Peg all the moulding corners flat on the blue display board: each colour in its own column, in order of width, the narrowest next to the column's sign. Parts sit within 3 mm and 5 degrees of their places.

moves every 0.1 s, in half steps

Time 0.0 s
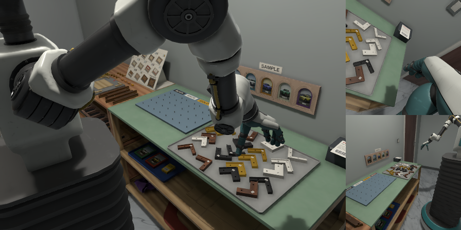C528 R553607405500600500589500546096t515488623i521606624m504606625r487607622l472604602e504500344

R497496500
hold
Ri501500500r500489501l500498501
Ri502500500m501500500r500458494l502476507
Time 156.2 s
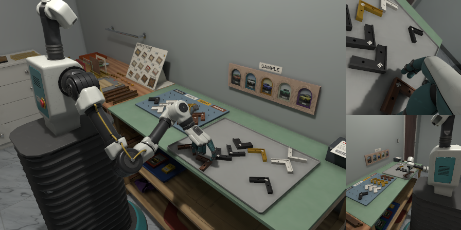C528 R525672485502600499578498437083t515498625i524596626m506596625r490540566l479539559e450647446

R500514497
R499514502
R499514502
R497516500
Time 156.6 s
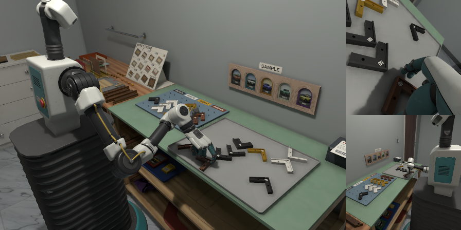C528 R525676484502600499578498437083t515498625i524596626m506596625r490540566l479539559e448648446

R497514500t500504500i500496500m500495500
R497510500
R499504502t500504500m500495500
Rt500504500i500497500m500495500
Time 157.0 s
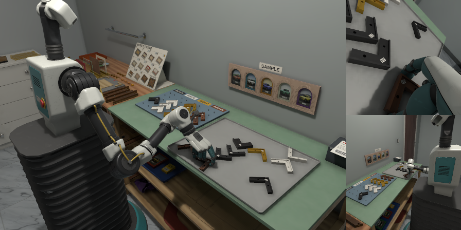C528 R525679484502600499578498437075t515502625i524592626m506591625r490540566l479539559e447650447

Rt500504500i500497500m500495500
Rt500499500i500497500m500501500
Ri500496500m500501500
Rt500502500i500501500m500499500
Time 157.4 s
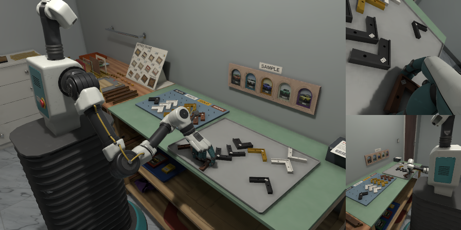C528 R525679484502600499578498437074t515501624i524589626m506590625r490540566l479539559e447650447

Rt500516500i500496500m500492499r500500499l500500499
Rt501530498i499489500m500486498r500500497l500500497
Rt502537495i499483499m499482497
Rt502535495r500500497l501500497
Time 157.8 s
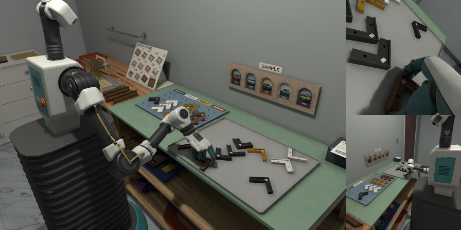C528 R525679484502600499578498437069t515505625i524589626m506589625r490540563l479539557e447650447

R497492500t502536495i499481499m500480497r500500497
R497484500m500480497r500500497l501501498
R499472502r500500497l500500498
R499460502
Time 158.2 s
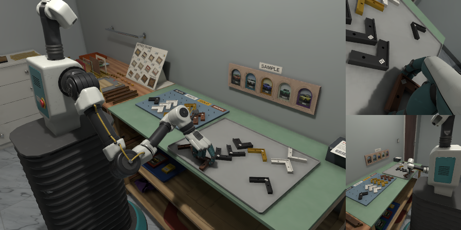C528 R525676484502600499578498437069t515505625i524589625m507589625r490540560l479540554e448649446

R500456513499498502500i499482499r500501497l500500498
R506462535500494500500
R513474563500488500500
R517482589500484500500r499501499l500501499
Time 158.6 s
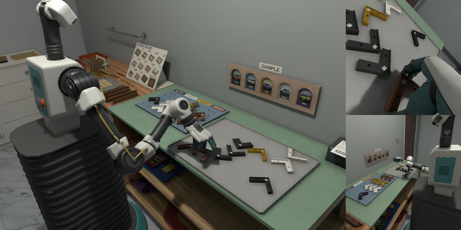C528 R527669490502600499580498441069t515505625i524589625m507589625r491541557l479540552e450651454

R518488605500484500500
R517492609498484499500
R517496609498484499500r500501499l500501499
R516498608501484498500
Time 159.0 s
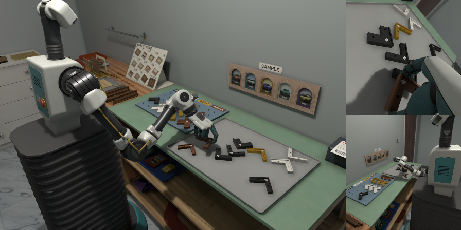C528 R531668512502600498587498450069t515505625i524589625m507589625r490542556l478541551e450658485

R514496607501484498500
R513496608501484498500
R512496605500484500500
R511498607500484500500
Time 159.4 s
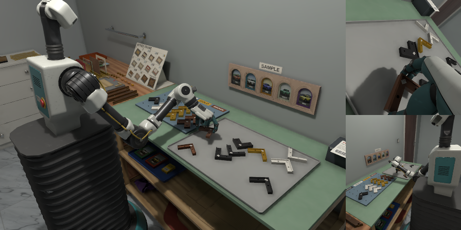C528 R534668534502600499592498460069t515505625i524589625m507589625r490542556l478542551e449656507

R510496606501486498500
R510496609501486498500
R508496607501486498500
R507496609501484498500
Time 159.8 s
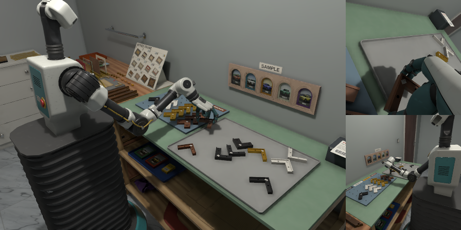C528 R537668556502600499595498470069t515505625i524589625m507589625r490542556l478542551e449648523

R504496609501484498500
R503496608501484498500
R502496610503484500500
R500496608503484500500
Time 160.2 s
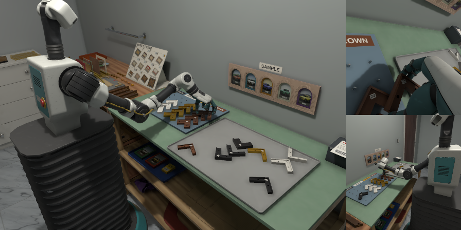C528 R538668578502600499598498481069t515505625i524589625m507589625r490542556l478542551e450638535

R497498596501486498500t503537494i498482499m499481497r500501500
R494506576501488498500
R494510551500492500500
R496510522
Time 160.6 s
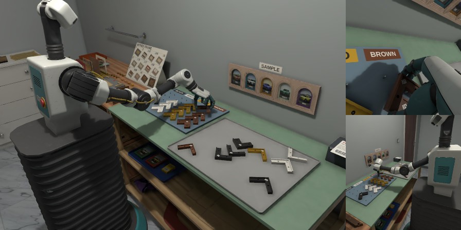C528 R538670595502600499599498490069t516505625i523589625m506589625r490543556l478542551e452627543

hold
R498500499
hold
R498498499501500498500
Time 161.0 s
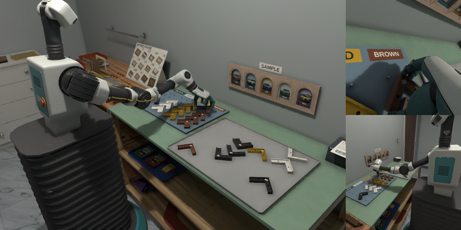C528 R538671596502600499599498490069t516505625i523589625m506589625r490543556l478542551e453626544

hold
Rt501536494m500481497
hold
hold
R496494499
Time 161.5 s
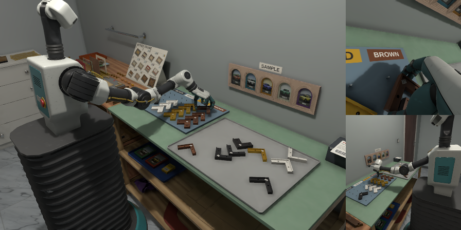C528 R538671595503600500599497490069t516505624i523589625m506588625r490543556l478542551e453627543

hold
hold
hold
R500502493499498502500
R505508486496496502500
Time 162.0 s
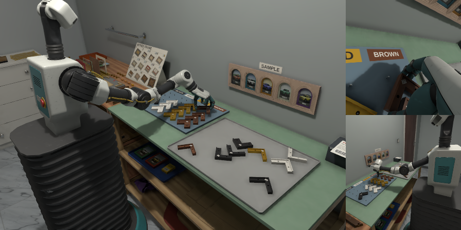C528 R538671595502600500600498490069t516505624i523589625m506588625r490543556l478542551e453627543

R504510488
R501508496
R497508500500500500500t500536494i500482499
R497508500
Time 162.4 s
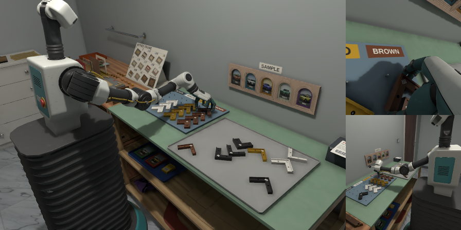C528 R539674594501600498600498492069t515505624i523589625m506589625r490543556l478542551e453627542

R497510500
R498512499
R497510498
hold
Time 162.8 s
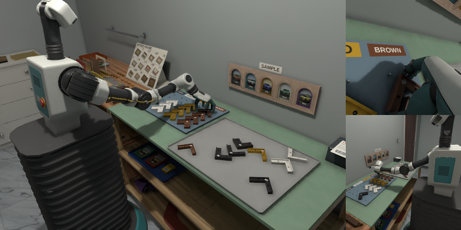C528 R539676594502600498600498492069t514505624i524588625m506588625r490543556l478542551e454627542

hold
hold
hold
R497504498t503537495i498483499
R497508498
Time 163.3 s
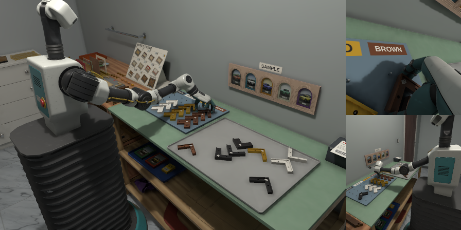C528 R539677594502600498600498492069t514504624i524588625m506588625r490543556l478542551e454627542

R497512498
R497512498
hold
hold
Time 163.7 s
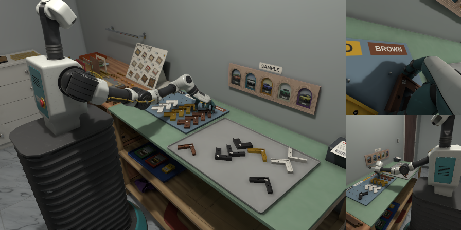C528 R539677594502600499600498492069t514504624i523588625m506588625r490543556l478542551e454627542

R497506498t503528497i499487500m500486498
R496500499t501510500i500496500m500495500
Rt500499500i500501500m500501500
R494500498t500497500i500503500m500503500
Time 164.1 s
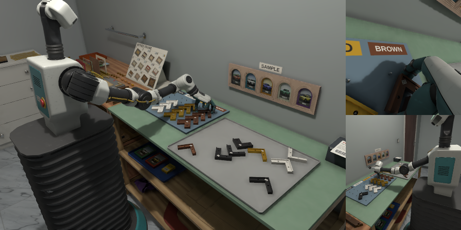C528 R539677594502600498600498492072t514502624i523590625m506590625r490543556l478542551e454627542

R494498498t500496500i500505500m500505500
R496494499t500493500i500508500m500508500r500498503l500499504
R496482499t500493500i500504500m500505500l500499503
R497466500t501496500m500501500r500498507l501498506
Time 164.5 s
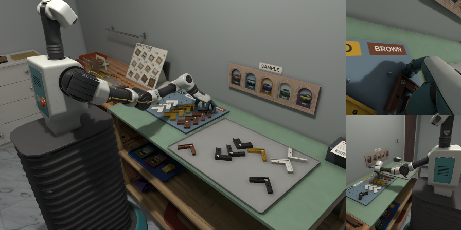C528 R539675594501600498600499492086t514495624i523596625m506597625r490541559l478540554e454627542

R497454500t501501500m500499500r500500504l500500503
R497452500t500503500r500500503l500500503
R496466499r500500502l500500502
hold
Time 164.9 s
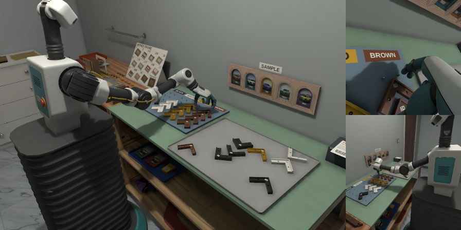C528 R539668594502600498600498492083t515498624i523596625m506596625r490541564l478540558e453627543

Rr500500502
Rr500500502l501500501
hold
R506496489t500504500i500498500m500498500
R518494471500502500500t500509501i500496500m500496500r500500498l500500499
